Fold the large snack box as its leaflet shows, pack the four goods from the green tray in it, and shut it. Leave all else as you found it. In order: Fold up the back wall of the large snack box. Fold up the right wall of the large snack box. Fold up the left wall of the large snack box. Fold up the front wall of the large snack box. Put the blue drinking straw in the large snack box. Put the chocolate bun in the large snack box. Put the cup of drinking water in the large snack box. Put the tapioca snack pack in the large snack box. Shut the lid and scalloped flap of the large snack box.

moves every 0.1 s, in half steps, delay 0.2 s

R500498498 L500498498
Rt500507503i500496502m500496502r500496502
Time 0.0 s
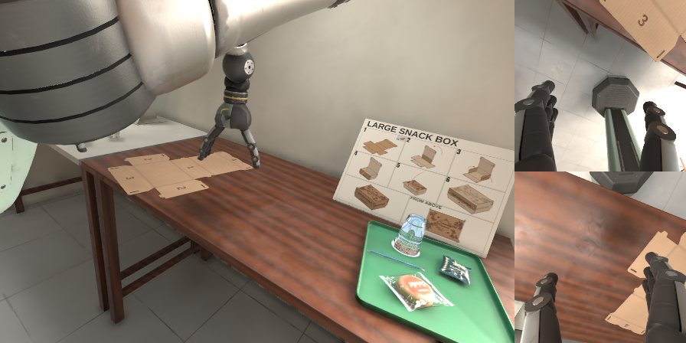C522 R492564419501600500403501523126t500425645i523574647m500574647r477574647e524469356 L382565415500600501597500478126t500576645i523426647m500426647r477426647e314468396

Rt500532510i500481507m500481507r500481507
Rt500566508i500458510m500458510r500458510
Rt500593494i500446508m500446508r500446508
Rt500594476i500449502m500449502r500449502
Ri500468499m500468499r500468499
Rt500533482i500491499m500491499r500491499
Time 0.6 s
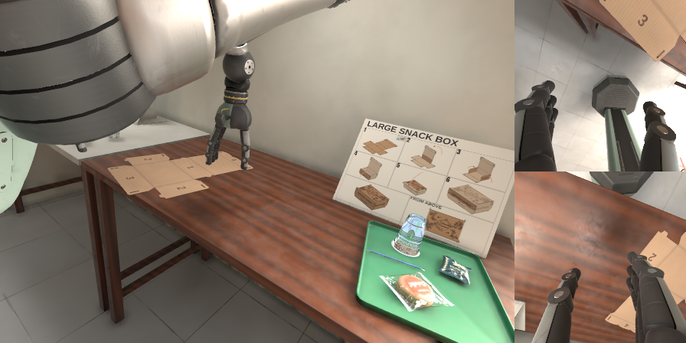C522 R492564420501600500403501523028t500487655i523533657m500533657r477533657e524469356 L382564415500600500597500478126t500576645i523426647m500426647r477426647e314468396

Rt500513492i500497499r500497499
Rt500506494i500494492m500474489r500494492
Rt500491500i500493474m500473473r500493474
Rt500484500i500497459m500481457r500497459
Rt500480502i500505463m500487459r500505463
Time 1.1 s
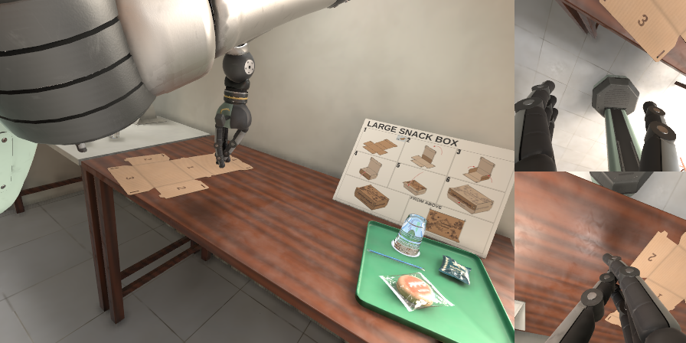C522 R492564420501600500403501523000t500518644i523508652m500526656r477508652e524469356 L382564415500600500597500478126t500576645i523426647m500426647r477426647e314468396

Rt500482503i500509476m500487467r500509476
Rt500491500m500495480
Rt500495499i500504496r500504496
Rt500498499m500500496
R498494498t500498501 L498494498
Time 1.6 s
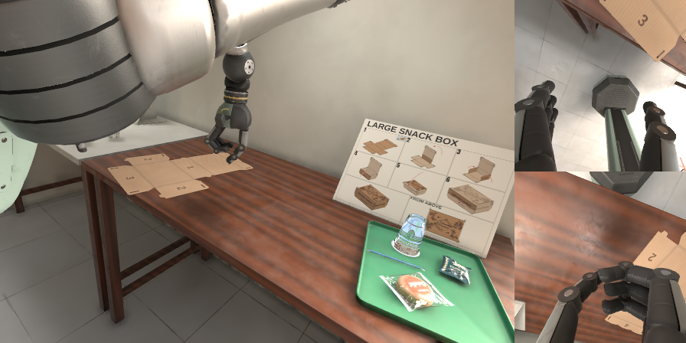C522 R492564420501600500403501523000t500500644i523510609m500513612r477510609e524469356 L382564415500600500597500478126t500576645i523426647m500426647r477426647e314468396

R498484498t500500501m500499499e497488504 L498484498e502486502
R500470498m500499499e497472504 L500470498e504470503
R501456496e497460504 L500456498e504460503
R501448496e498456502 L501448496e502456500
R498446498t500501501m500499499e496456501 L500448498e502454500
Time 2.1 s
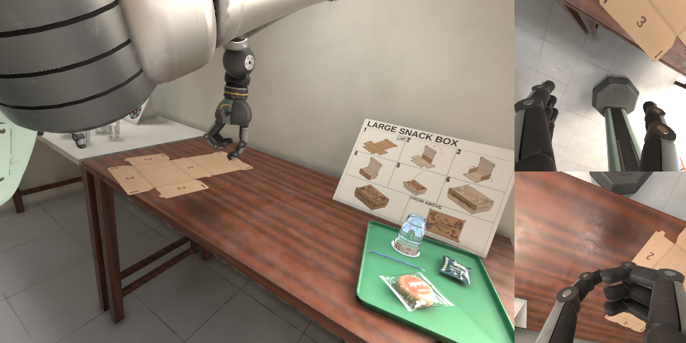C522 R492559420501600500403501523000t500499644i523511608m500512609r477511608e524464356 L382560415500600500597500478126t500576645i523426647m500426647r477426647e314462395

R498454498e495460503 L500454498e504458501
R500464498e497464506 L500462498e504464503
R500460498t500501500e497462504 L500460498e502462502
R500458498e497462504 L500458498e502462502
R500460498e497464504 L500460498e502462502
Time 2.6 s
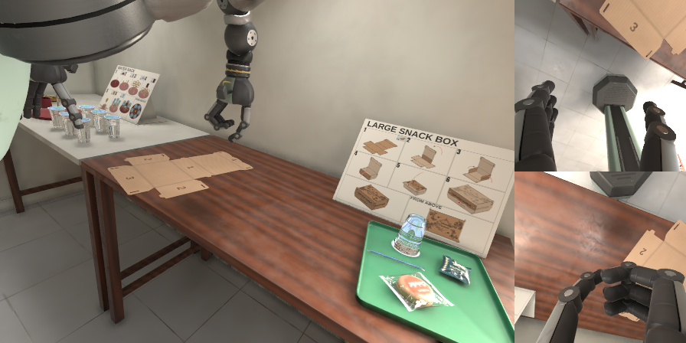C522 R492547420501600500403501523000t500500645i523511608m500512608r477511608e524452356 L382548415500600500597500478126t500576645i523426647m500426647r477426647e314451395

R500462498e497464506 L499460496e504462503
R498460498e497462504 L498458498e504462503
R498460498e497462504 L500460498e504462503
R499468496e497466506 L500470498e505466505
R501482496e499478506 L500484498e505478507
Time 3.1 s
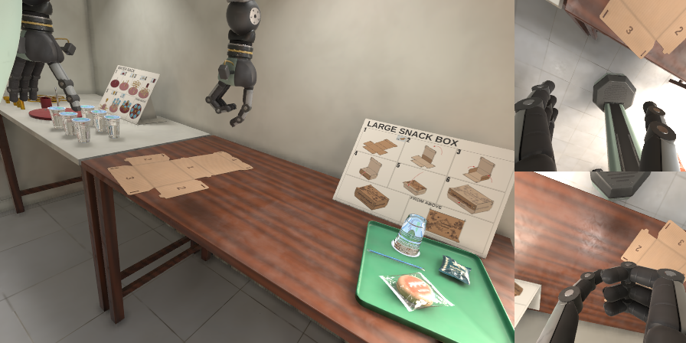C522 R492536420500600500403500523000t500500645i523511608m500512608r477511608e524441356 L381537415500600501597500478126t500576645i523426647m500426647r477426647e313440395

hold
hold
hold
hold
L499496496
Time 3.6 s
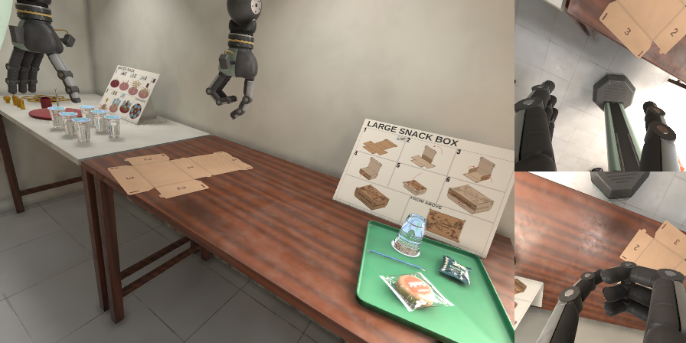C522 R492533419501600500403501523000t500500645i523511608m500512608r477511608e524438356 L382534415500600500597500478126t500576645i523426647m500426647r477426647e314437396

B502503497
B507511489
B514521479
B521532469
B527540462
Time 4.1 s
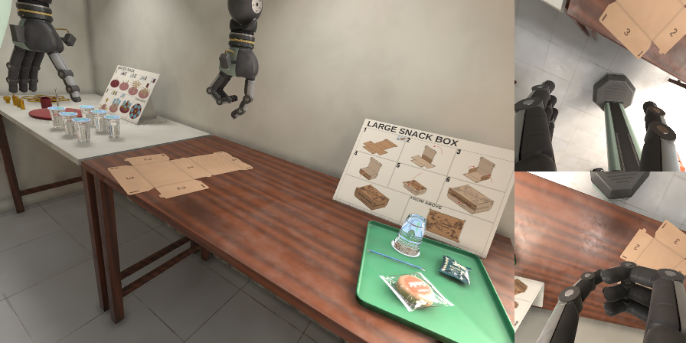C522 R493533419500600500403500526000t500500645i523511608m500512608r477511608e522438356 L382533417500600501597500475126t500576645i523426647m500426647r477426647e313437402

B532546455
B536550449
B537552447
B537552448
B535549450
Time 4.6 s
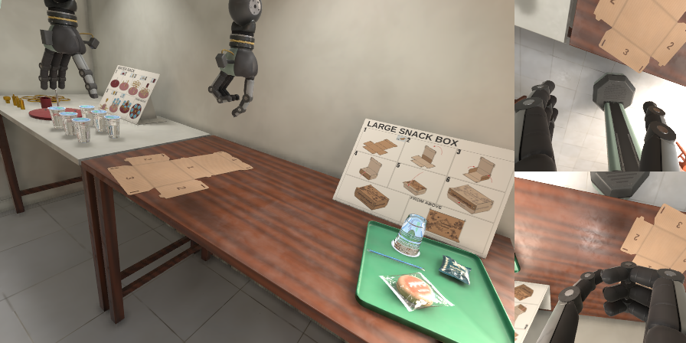C522 R493533427501600500409501541000t500500645i523511608m500512608r477511608e511438359 L383534442501600500592500460126t500576645i523426647m500426647r477426647e314437440

B531544455
B526539461
B520530470
B514520480
B507510490
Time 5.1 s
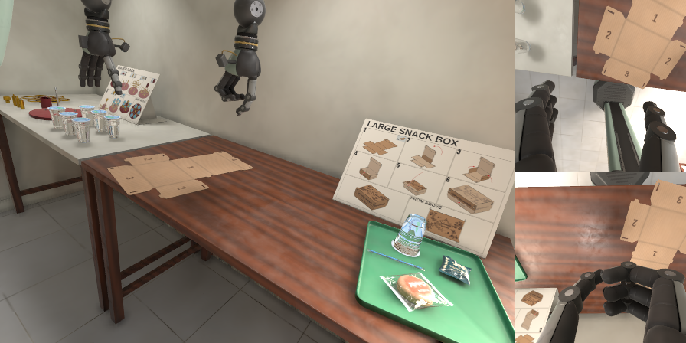C522 R495533433501600500417501556000t500500645i523511608m500512608r477511608e503438363 L390534468501600500584499445126t500576645i523426647m500426647r477426647e320437474

hold
hold
hold
hold
hold
